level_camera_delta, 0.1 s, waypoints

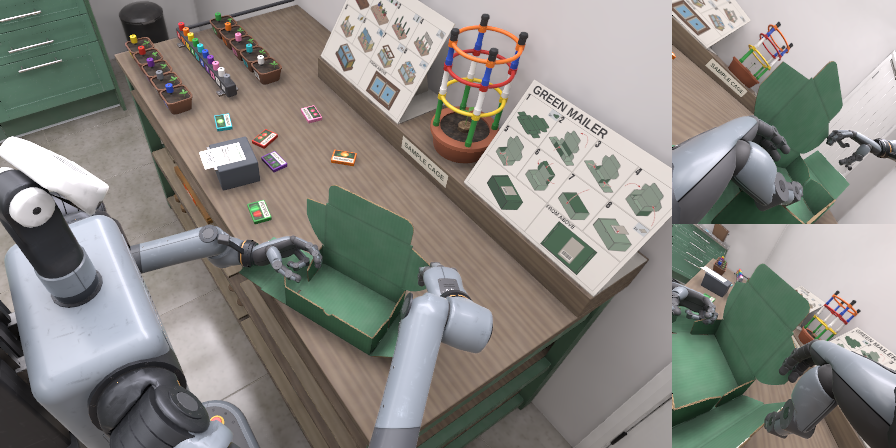R 199 851 549, 0 97 26, 3 -26 97, 56, tips 17 11 123, 27 83 124, 6 83 125, -13 40 67. L -50 941 683, 68 2 -73, -72 13 -68, 43, tips 19 -18 124, 26 -78 125, 6 -77 124, -13 -40 65. Base. Camera 1819, 2 75 66, 100 -2 0

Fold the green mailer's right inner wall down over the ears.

R510501515500499500501t500500500i500501501m500500500r500500499 L500508502497500501501t498500500i500500500m500499500r500500500 B500500500
